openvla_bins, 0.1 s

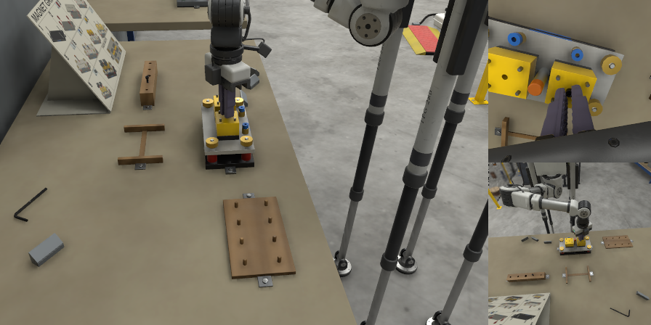R -38 -116 1017, -2 82 57, 56 49 -67, 8. Base. Camera 608, 2 -81 -58

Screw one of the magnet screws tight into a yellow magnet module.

128 128 128 127 162 152 0 128 128 128
